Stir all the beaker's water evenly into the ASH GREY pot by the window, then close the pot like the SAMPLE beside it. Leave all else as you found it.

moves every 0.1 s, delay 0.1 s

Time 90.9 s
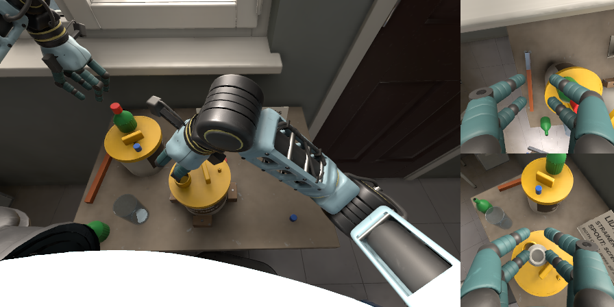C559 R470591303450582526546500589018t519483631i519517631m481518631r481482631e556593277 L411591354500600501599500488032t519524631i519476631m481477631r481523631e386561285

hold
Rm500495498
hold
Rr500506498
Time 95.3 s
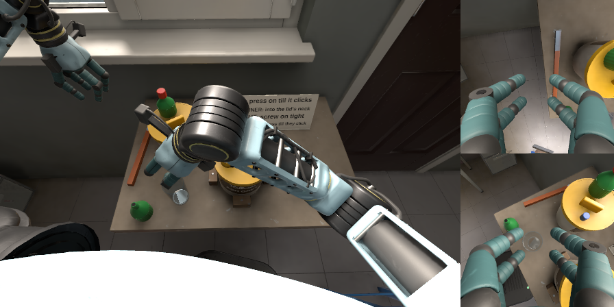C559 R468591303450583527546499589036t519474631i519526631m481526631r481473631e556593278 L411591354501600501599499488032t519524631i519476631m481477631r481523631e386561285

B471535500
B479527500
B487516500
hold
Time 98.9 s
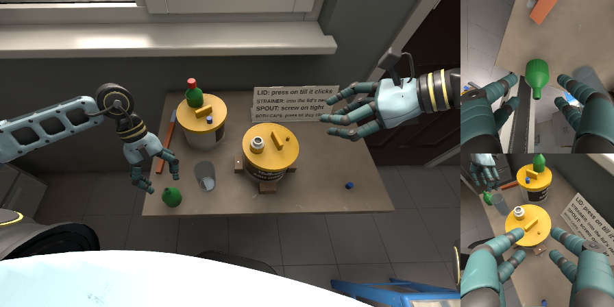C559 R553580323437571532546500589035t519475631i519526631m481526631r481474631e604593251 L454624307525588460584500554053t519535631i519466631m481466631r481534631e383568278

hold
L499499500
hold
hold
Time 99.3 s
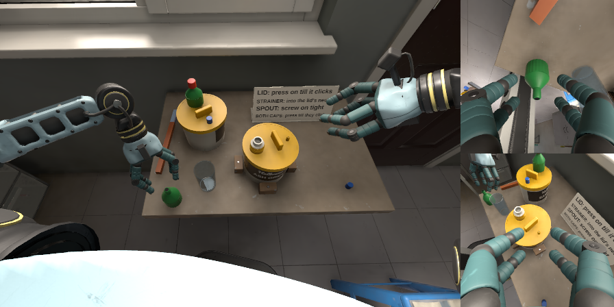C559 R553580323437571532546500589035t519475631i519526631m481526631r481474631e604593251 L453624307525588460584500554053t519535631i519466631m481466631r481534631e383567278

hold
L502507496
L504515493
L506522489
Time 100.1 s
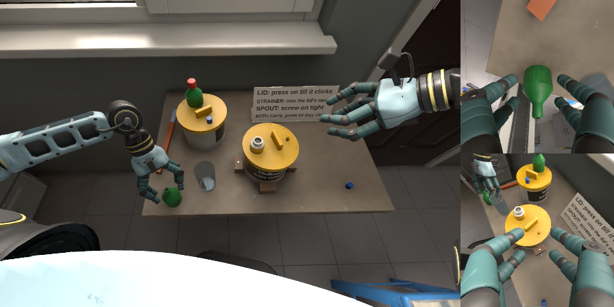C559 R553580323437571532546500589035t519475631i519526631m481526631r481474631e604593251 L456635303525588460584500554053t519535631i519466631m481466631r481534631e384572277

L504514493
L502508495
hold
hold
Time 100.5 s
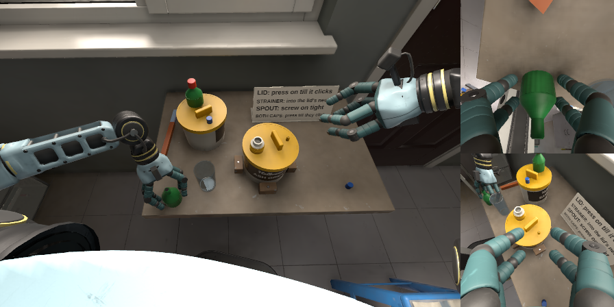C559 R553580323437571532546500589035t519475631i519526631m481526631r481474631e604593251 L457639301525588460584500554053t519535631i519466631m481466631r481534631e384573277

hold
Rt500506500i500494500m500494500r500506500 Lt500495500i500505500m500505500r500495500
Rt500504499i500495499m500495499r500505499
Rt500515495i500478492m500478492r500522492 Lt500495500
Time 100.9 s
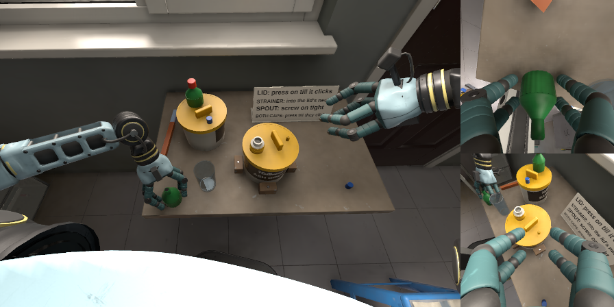C559 R553580323437571532546500589028t519478631i519522631m481522631r481478631e604593251 L457639301525588460584500554047t519531631i519468631m481469631r481531631e384573277

Rt500505500i500495500m500495500r500505500 Lt500495500i500505500m500504500r500495500
Ri500498501m500498501r500502501 Lt500495500i500505500m500505500r500495500
Rt500498502i500503503m500504503r500496503 Lt500495500
Rt500512495i500482493m500482493r500518492 Lt500495500i500505500m500499500r500495500
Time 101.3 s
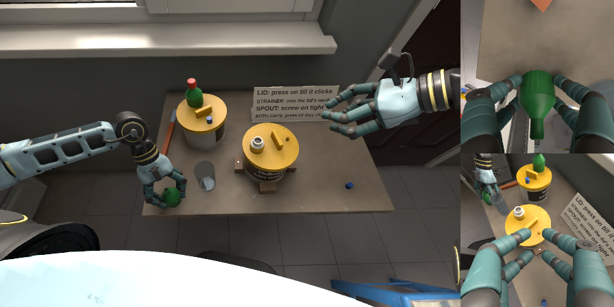C559 R553580323437571532546500589015t519484631i519515630m481515630r481485630e604593251 L457639301525588461584500554038t519527631i519473631m481472631r481527631e384573277

Rt500502500i500499501m500499501r500501501 Lt500494499i500509498m500509498r500491498
Rt500509496i500487494m500487494r500514494 Lt500481493i500529489m500530489r500471489
Rt500495502i500508503m500508503r500492503 Lt500471486i500544475m500546475r500457476
Rt500496502i500507503 Lt500477490i500537482m500537482r500464482
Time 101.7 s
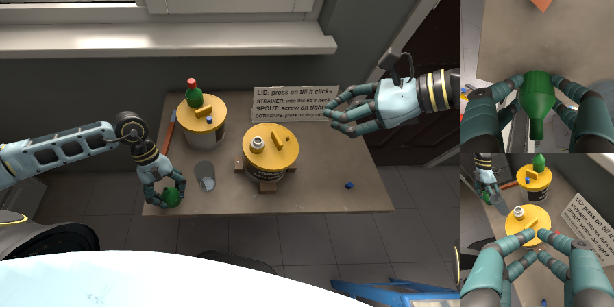C559 R553580323437571532546500589000t519491628i519506627m481507628r481493628e604593251 L457639301525588461584500554031t519523630i519475630m481475630r481524630e384573277

R500501499501501501500 Lm500535483r500465483
R499502500502502503500r500496502 L500499499t499479492m500535483
R495508501504504506500 L500494499
R491515502506506509500t500499500 L501486499
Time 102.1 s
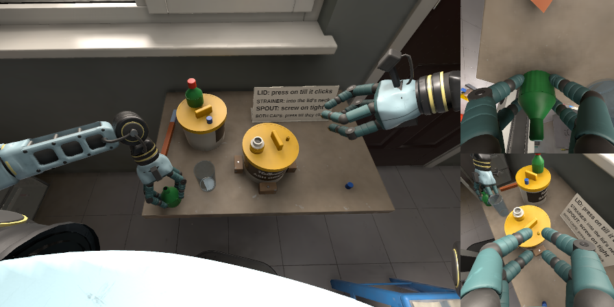C559 R553580323436569534547500588011t519486631i519514631m481514631r481486631e604594251 L457639301525588461584500554031t520522630i519476630m481475630r481524630e384573277

R486524502508509511500 L502475500500498500500
R483530503510510513500 L503465500500494500500
R481531503510511514500 L507458501500488500500
R482529503511511514500e467530458 L511455502500483500500t499476490i500540479m500540479r500461479
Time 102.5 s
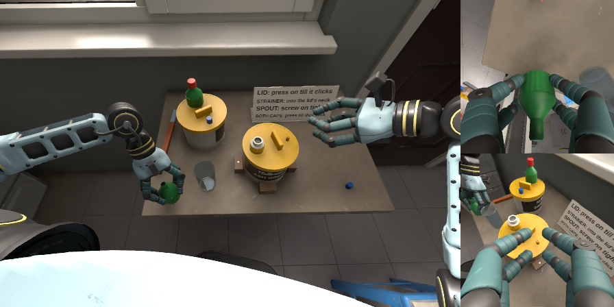C559 R548588324432556547556499583013t519485631i519514631m481515631r481485631e599602241 L458630301527589462582500558031t519522630i519476630m481475630r481524630e383570277

R484526503509511513500 L516457504500480499500t499473487i500544474m500543474r500457474
R487524502508509511500 L520460505500478499500t499470485i500547470m500547470r500454470
R492521501505507508500 L524464506499477499500
R496518500503504504500 L529468507499476499500
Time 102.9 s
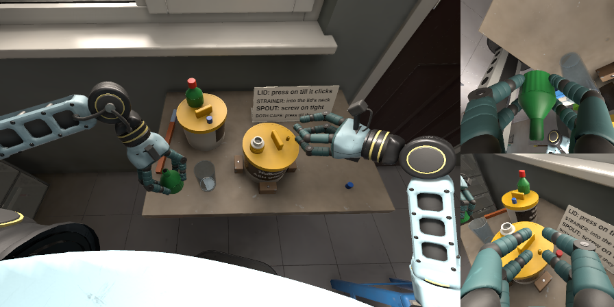C559 R542598326431539561566500575013t519485631i519514631m481515631r481485631e587612226 L465614303536589471563500577030t520522629i519476630m481476630r481524630e381563277

R499512499 L533471508499476500500
L536474508500477500500
R500501499 L539477510500477500500
L541479510500476499500
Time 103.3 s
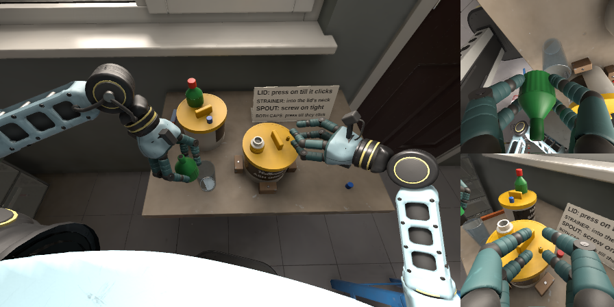C559 R542601326431538562567500574013t519485631i519514631m481515631r481485631e585612223 L475606306542589480542500591030t520522629i519476630m481476630r481524630e384567281

L542481511500476499500
L541483511500476499500
L540485512500476499500
L538486512501476499500t499474488i501543474m501543475r501457474
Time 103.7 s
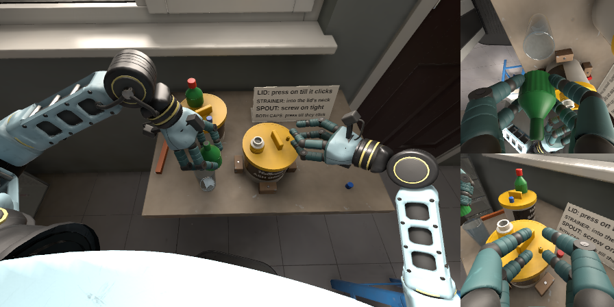C559 R542601326431538562567500574013t519485631i519514631m481515631r481485631e585612223 L491599311546588494512501599030t520522629i519476630m481476630r481524630e397577293

L535487513501477500500t499471485i501546469m501546470r501454469
L533489513501477500500
L531490513500476499500t499471486m501546470r501454469
L530492513500476499500m501546470
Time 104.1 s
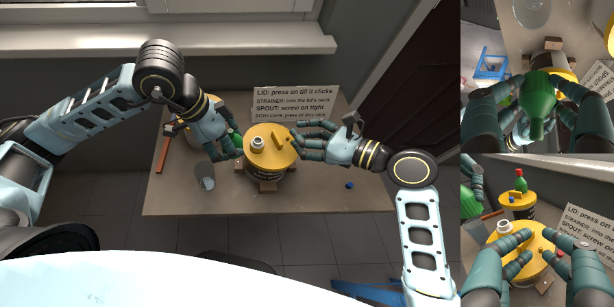C559 R542601326431538562567500574013t519485631i519514631m481515631r481485631e585612223 L501596316546589506488500599030t520522629i519476630m481476630r481523630e406579300

L528493513500476499500
L527495513501477500500
L524498512501478500500
L521502511501481500500
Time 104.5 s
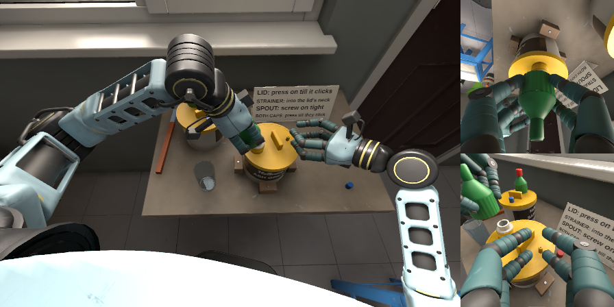C559 R542601326431538562567500574013t519485631i519514631m481515631r481485631e585612223 L511594321543589518461500592030t520522629i519476630m481476630r481523630e418580306

L515506508500486499500
L509508505500491499500
Lt498474488i501544473m501544473r501456473
L501503500t498479492i501538480m501537481r501463480
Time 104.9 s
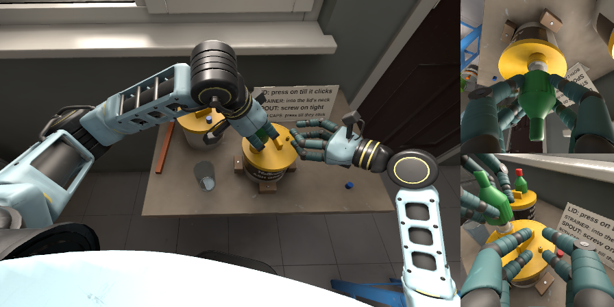C559 R541601326431538562567500574013t519485631i519514631m481515631r481485631e585612223 L516596324540588525446500584030t520522629i519476630m481476630r481523630e426581308

Lt498481493i501535482m501535483r501465482
Li501535482m501535483r501465482
Lt499480493i501535483m501535483r501465483
Li501535483m501535483r501465483
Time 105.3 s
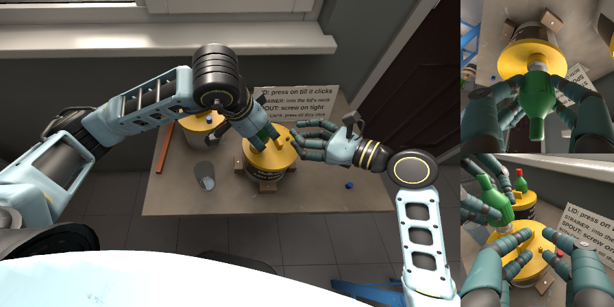C559 R541601326431538562567500574013t519485631i519514631m481515631r481485631e585612223 L516596324540588525446500584031t519523630i519476630m481476630r481524630e426581308

Li501535483m501535483r501465483
Li501535483m501535483r501465483
R499499500 Li501535483m501535483r501465483
Li501535483m501535483r501465483
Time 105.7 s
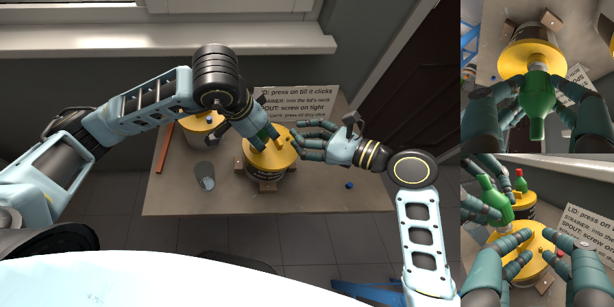C559 R541601326431538562567500574013t519485631i519514631m481515631r481485631e585612223 L516596324540588525446500584031t519523630i519476630m481476630r481524630e426581308

Li501535483m501535483r501465483
R499500499 Li501535483m501535483r501465483
Li501535483m501535483r501465483
Li501535482m501535483r501465482
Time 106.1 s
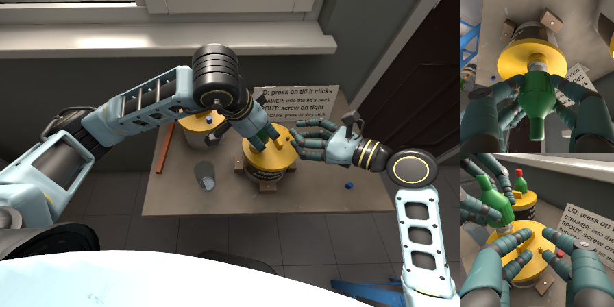C559 R541601326431538562567500574013t519485631i519514631m481515631r481485631e585612223 L516596324540588525446500584031t519523630i519476630m481476630r481524630e426581308

Li501535482m501535483r501465482
R499502499t500504500i500495500m500496500r500506500 L499501499500500501500i501535482m501535483r501465482
R500509499 L499503500499500501500i501535483m501535483r501465483
R500514499501500501500t500504500i500495500m500496500r500506500 L499506500498500502500i501535482m501535483r501465482
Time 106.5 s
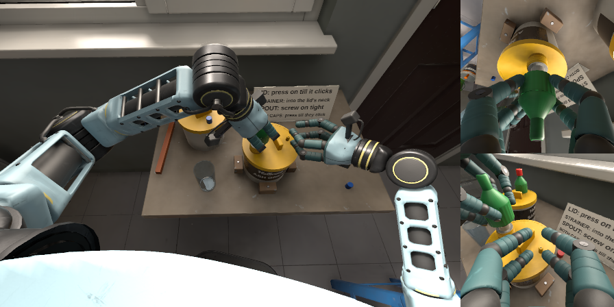C559 R541601326431538562567500574009t519487631i519512631m481513631r481488631e585612223 L516596324539588525446500584031t519523630i519476630m481476630r481524630e426581308

R500517499t500504500i500494500m500496500r500506500 L500511500498500502500i501535482m502535483r501465482
R499515499t500504500i500495500m500496500r500506500 L500514499498500502500i502535482m502535483r502465482
R499511500t500504500i500495500m500496500 L500516499i502535482m502535483r502465482
R499507500t500504500m500496500 L499516499i502535482m502535483r502465482
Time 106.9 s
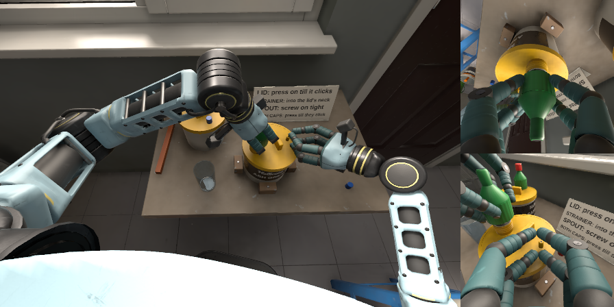C559 R541606326431537562567500574000t519492631i519506631m481509631r481494632e583613221 L516600324537590523446501584031t519523630i519476630m481476630r481524630e426582308

R499504499t500501500i500497499m500499500r500503499 L499515499i502535482m502535483r502465482
Rt500504499i500493497m500494498r500507497 L499511500500501500500i502535482m502535483r502465482
Rt500504498r500506497 L500506500500503500500i502535482m502535483r502465482
Ri500493497 L500502500500508500500i502535482m502535483r502465482
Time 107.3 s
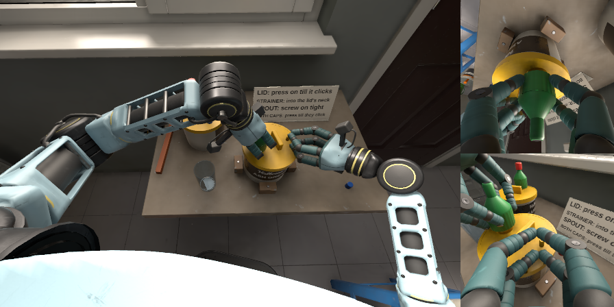C558 R541607327431536563567500574000t519493631i519506632m481509632r481495631e583613220 L516605325537590522447501585031t519523630i519476630m481475630r481524630e425584307

L499501500500513499500t499477491i502540478m502540478r502461478
L499501501500518499500t499474489i501543474m501544474r501457474
L499501501500521499500t499471486i501546469m501547469r501454469
Ri500494497 L499501501500523499500i501546469m501547469r501454469
